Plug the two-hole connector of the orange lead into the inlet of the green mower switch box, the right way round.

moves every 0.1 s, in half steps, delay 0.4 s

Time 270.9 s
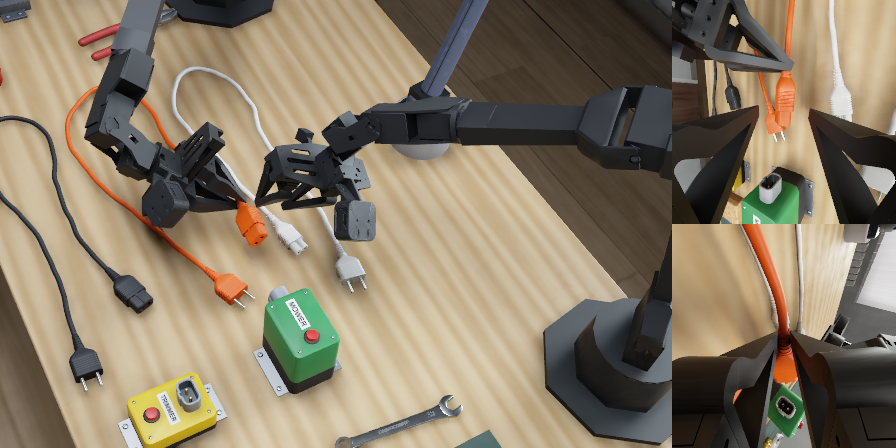C552 R492743446584555500553419525011 L502735436445584501575548546044

R499480494495500497500 L478498503501502508497
L466512501501502510493
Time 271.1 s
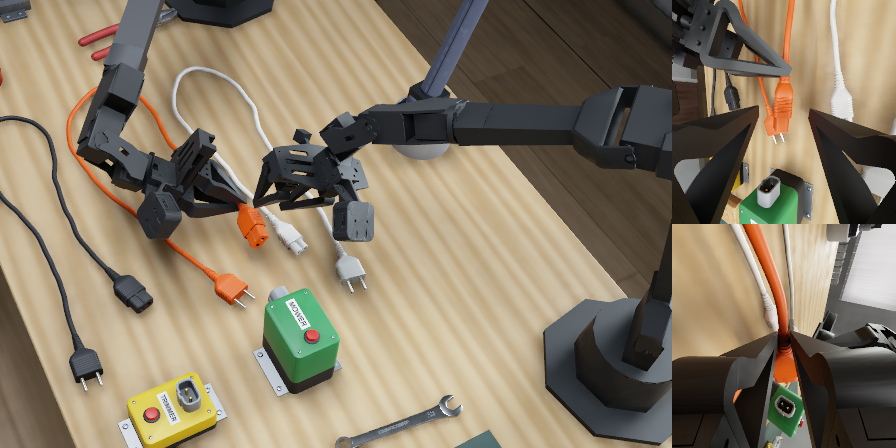C552 R492742445587549502547415522011 L502736436445584501574548546044

L455524498501502510500
L455528496501502510496
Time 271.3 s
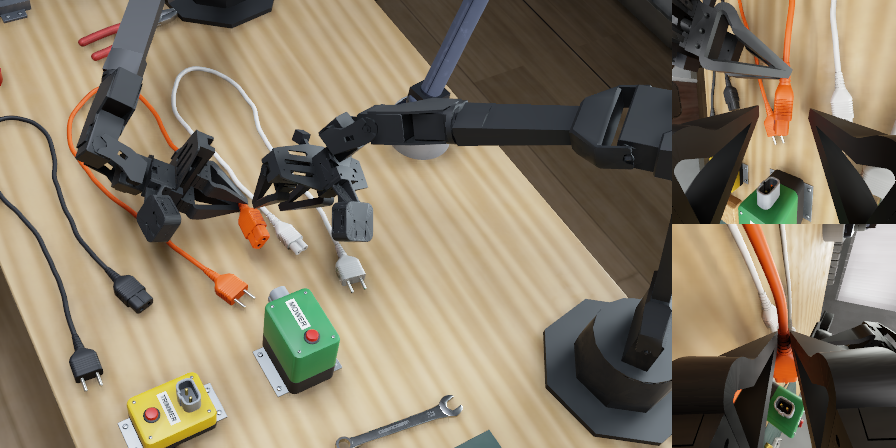C552 R493742445589546503545413522011 L502736436445584501574548546044

L462522500
L470514500
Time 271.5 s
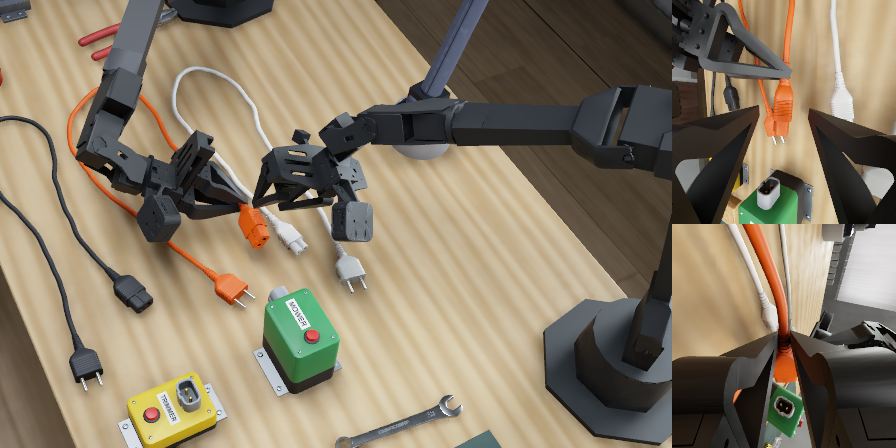C552 R493742445589546503544413522011 L501736436445584501574548546041

L478502501
hold
